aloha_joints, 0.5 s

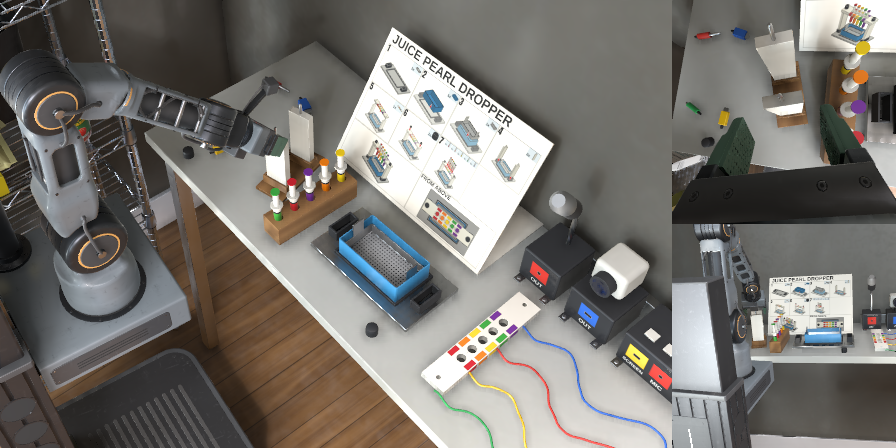R joints -3 -5 141 71 12 97, 443 60 179, 62 24 -75, 35 -93 0, 72. Torso joints 517. Base. Camera -121 -1059 1471, 34 52 -78, 84 -55 0
[-0.059, -0.095, 2.464, 1.231, 0.213, 1.688, 0.76, 0.517, 0.000, 0.000, 0.000]

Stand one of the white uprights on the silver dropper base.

[-0.103, 0.142, 2.360, 1.858, 0.178, 1.084, 0.76, 0.517, 0.000, 0.000, 0.000]
